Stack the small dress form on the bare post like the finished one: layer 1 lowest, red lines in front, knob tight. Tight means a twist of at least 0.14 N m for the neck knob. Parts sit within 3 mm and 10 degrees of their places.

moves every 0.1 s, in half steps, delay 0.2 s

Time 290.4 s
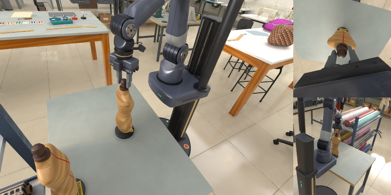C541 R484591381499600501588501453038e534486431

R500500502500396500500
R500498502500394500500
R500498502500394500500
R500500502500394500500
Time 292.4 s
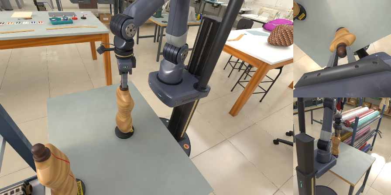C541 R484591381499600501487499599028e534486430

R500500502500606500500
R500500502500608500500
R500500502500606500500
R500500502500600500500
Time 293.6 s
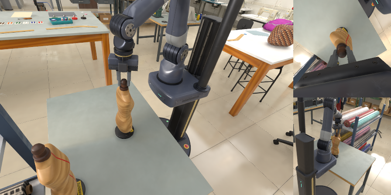C541 R484591381500600500600500494027e534486430

R501500504502602500500
R501500504502606500500
R502500502500606500500
R502500502500604500500
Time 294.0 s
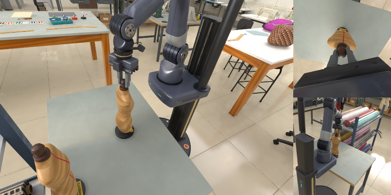C541 R484591381500600501577501437027e534486430

R502500502500604500500
R502500502500604500500
R502500502502606500500
R502500502502606500500
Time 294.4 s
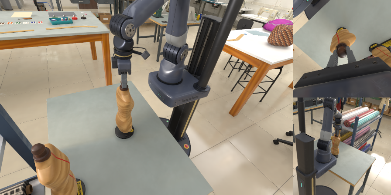C541 R484591381499600500509500400027e534486430

R502500502500606500500
R502500502502606500500
R502500502502606500500
R502500502500604500500
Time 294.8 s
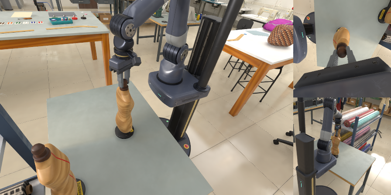C541 R484591381499600500435500424027e534486431

R502500502500606500500
R502500500500606500500
R502500500500606500500
R500500500500598500500
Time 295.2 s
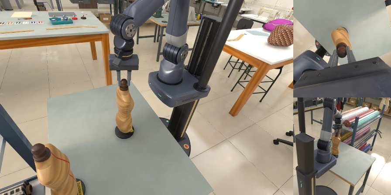C541 R484591381499600501400499493027e534486431

R500500500500562500500
hold
hold
hold
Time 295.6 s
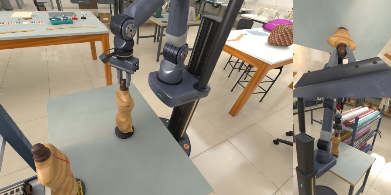C541 R484591381499600501413499549027e534486430

R500500500500484500510
R500500500500464500500
R500500500500434500500
R500498502500408500500
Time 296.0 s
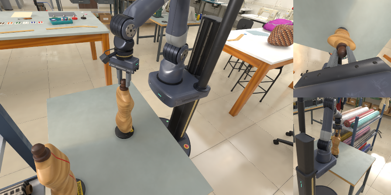C541 R484591381499600501409499541033e534486430

R500498502500396498500
R500500502500396498500
R500500502500396500500
R500500502500396500500
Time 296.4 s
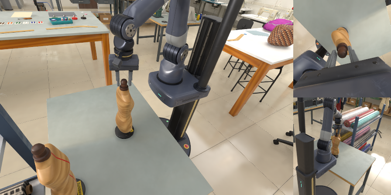C541 R484591381500600501403500474037e534486430

R500498502500394500500
R500498502500394500500
R500500502500394500500
R500500502500394498500
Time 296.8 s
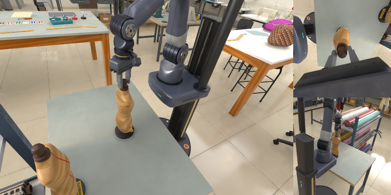C541 R484591381499600501459500409037e534486430

R500500502500396498500
R500500502500396500500
R500500502500394500500
R500498502500394500500
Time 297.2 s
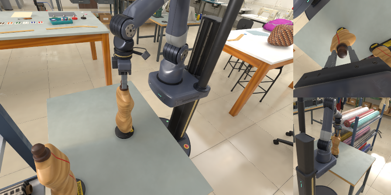C541 R484591381499600501527501404037e534486430

R500498502500394500500
R500498502500394500500
R500500500500394500500
R500500500500394500500
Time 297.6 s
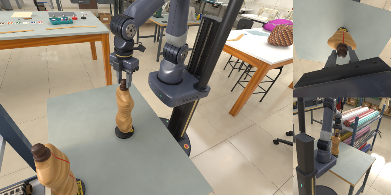C541 R484591381499600501588501453037e534486430

R500500502500396498500
R500498502500396498500
R498498502500394500500
R500500502500394500500
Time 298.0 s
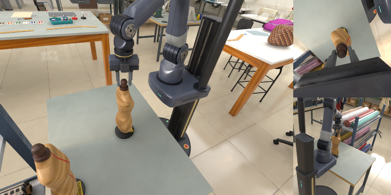C541 R484591381500600501595500530037e534486430

R500500502500394500500
R500500502500394500500
R500500502498396500500
R500498502498394500500
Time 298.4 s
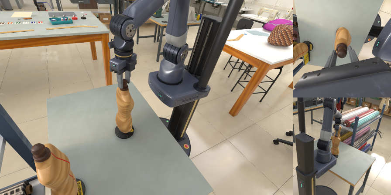C541 R484591381499600501545499589037e534486430

R500498502500394500500
R500500500500402500500
R500500500500440500500
R500498502500478500500
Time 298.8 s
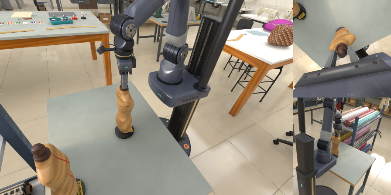C541 R484591381499600501468499595037e534486430

hold
hold
R500500502500516500462
R500500502500536500500
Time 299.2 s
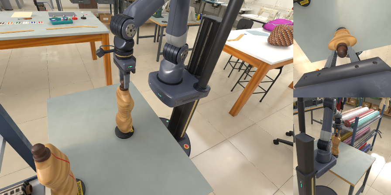C541 R484591381499600501451499587037e534486430

R500500502500566500500
R500500502500592500500
R500500502500602500500
R500500502500606500500
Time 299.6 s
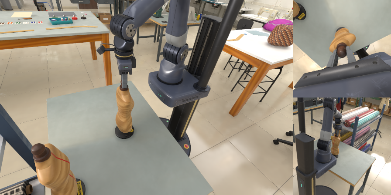C541 R484591381499600501486499599028e534486430

R500500502500606500500
R500500502500606500500
R500500502500606500500
R500500502500606500500
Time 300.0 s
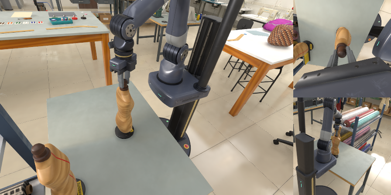C541 R484591381500600501561500579027e534486430

R500500502500606500500
R501500504500606500500
R501500504500604500500
R501500504502606500500
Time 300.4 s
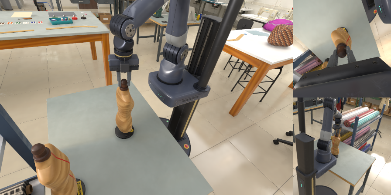C541 R484591381500600500599500512027e534486430

R501500504502606500500
R501500504500606500500
R502500504500606500500
R502500504502604500500
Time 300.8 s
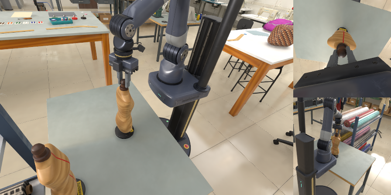C541 R484591381500600500578501437027e534486430

R502500502502606500500
R502500502500606500500
R502500502500606500500
R502500502502606500500
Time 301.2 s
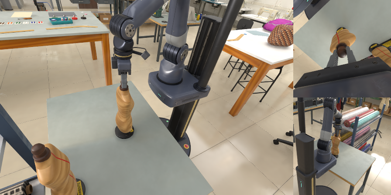C541 R484591381499600500509500400027e534486430

R502500502502606500500
R502500502502604500500
R502500502502606500500
R502500502500606500500
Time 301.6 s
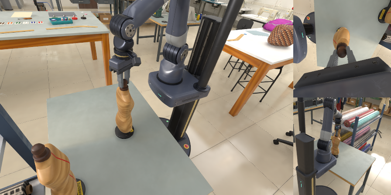C541 R484591381499600500435500424027e534486430

R502500500500606500500
R502500500500606500500
R502500500500604500500
R500500500500598500500
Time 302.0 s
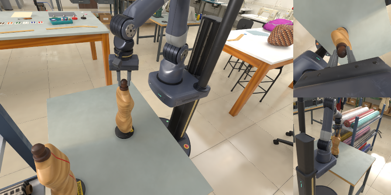C541 R484591381499600501400499494027e534486430

R500500500500562500500
hold
hold
R500500500500500500500
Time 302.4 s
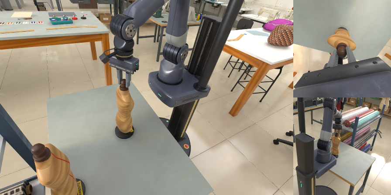C541 R484591381499600501413499548027e534486430

hold
R500500500500498500510
R500500500500484500500
R500500500500466500500
R500498502500434500500
R500498502500408500500
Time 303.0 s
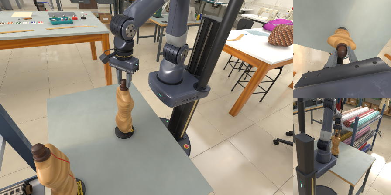C541 R484591381499600501410499544037e534486430

R500500502500396500500
R500500502500394498500
R500500502500394498500
R500500502500392500500
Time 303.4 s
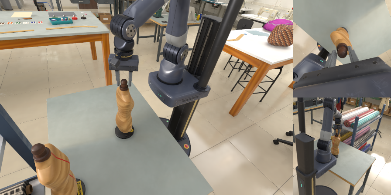C541 R484591381499600501401499484037e534486430

R500500502500392500500
R500498502500394500500
R500498502500394500500
R500498502500392500500
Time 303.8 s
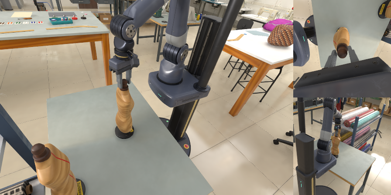C541 R484591381499600501443500418037e534486430

R500500502500394498500
R500500502500396498500
R498500500500394500500
R500498500500394500500
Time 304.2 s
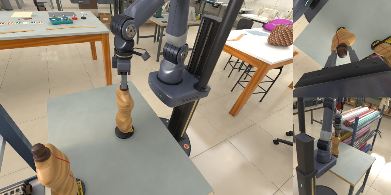C541 R484591381499600501520501402037e534486430

R500498502500394500500
R500500502500392500500
R500500502500394500500
R500500502500394500500
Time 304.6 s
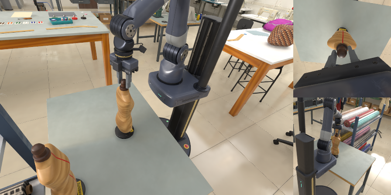C541 R484591381499600501584501446037e534486430

R500500502500394500500
R500500502500402500500
R500498502500436500500
hold
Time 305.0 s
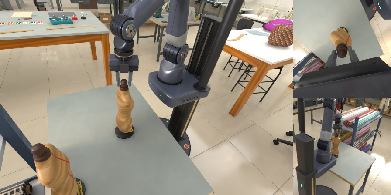C541 R484591381499600501597501523037e534486430

hold
hold
R500500502500516500462
R500500502500536500500
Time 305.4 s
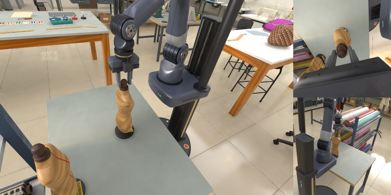C541 R484591381499600501587501549037e534486430

R500500502500560500500
R500500502500580500500
R500500502500592500500
R500500502500594500500
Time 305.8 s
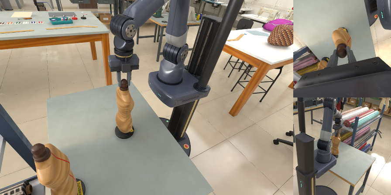C541 R484591381499600501597501525028e534486430

R500500502500594500500
R500500502500592500500
R500500502500592500500
R500500502500594500500
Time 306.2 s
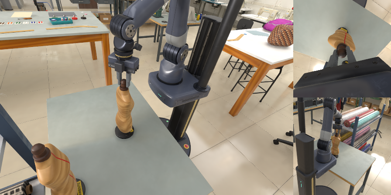C541 R484591381499600501590501457027e534486430

R500500502500594500500
R500500502500594500500
R500500502500594500500
R500500502500588500500
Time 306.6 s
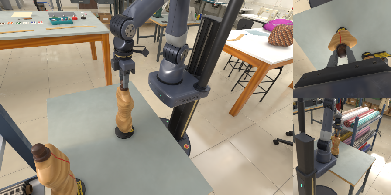C541 R484591381500600501541501409027e534486430

R500500502500568500500
R500500502500546500500
R500500502500536500500
R500500502500534500500
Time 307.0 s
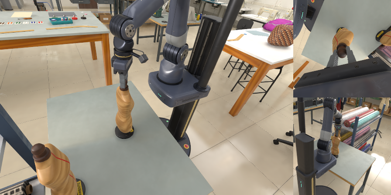C541 R484591381500600501479501402027e534486430

R500500502500534500500
R500500502500534500500
R500500502500534500500
R500500502500534500500
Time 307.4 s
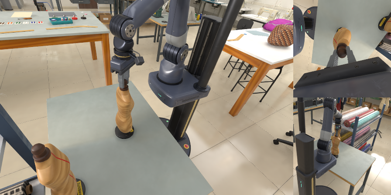C541 R484591381500600500454500411027e534486430

R500500502500534500500
R500500502500534500500
R500500502500534500500
R500500502500534500500
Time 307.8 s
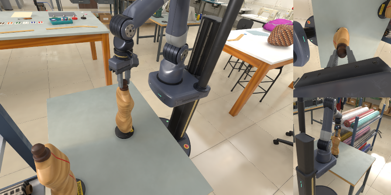C541 R484591381500600500433500426027e534486430

R500500502500534500500
R500500502500532500500
R500500502502524500500
R500500502502518500500
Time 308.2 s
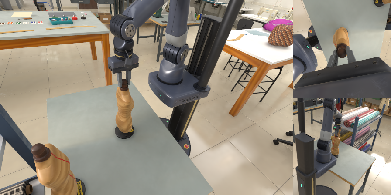C541 R484591381500600500416500446027e534486430

R500500502500514500500
R500500502500498500500
hold
hold
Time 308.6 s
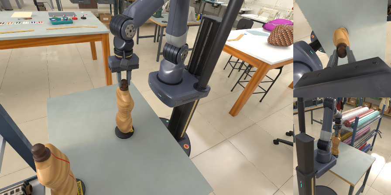C541 R484591381499600501409500458027e534486430

hold
hold
R500500502500498500522
hold
hold
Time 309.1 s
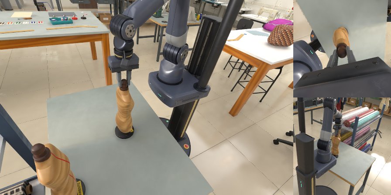C541 R484591381499600501410500456027e534486430

hold
hold
R500496500
R500494502
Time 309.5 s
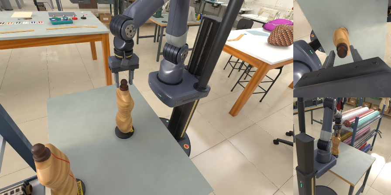C541 R484592381499600501411500455049e534486430

R500488502
R500478502
R500464500
R500452502
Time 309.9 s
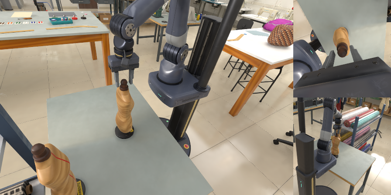C541 R484590381500600501411500455049e534486431

R500432502
R500418502
R500420502
R500432502
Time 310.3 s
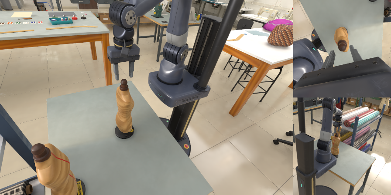C541 R484577381499600501411500455049e540485436

R500452502
R498468500
R498482500
R500494502
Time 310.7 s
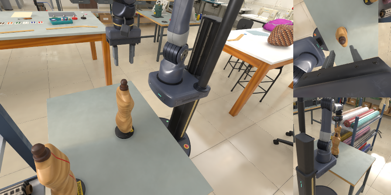C541 R484565382499600501410500456049e542484439

hold
hold
hold
hold
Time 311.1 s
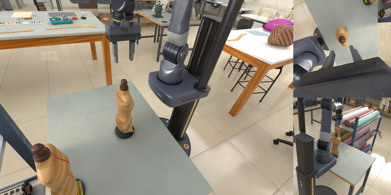C541 R484562382499600501410500456049e543484439

hold
hold
hold
hold
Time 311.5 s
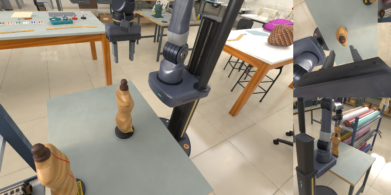C541 R484563382499600501410500456049e543484439

hold
hold
hold
hold
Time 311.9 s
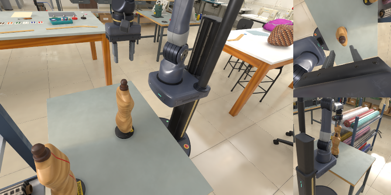C541 R484563382499600501410500456049e543484439

done
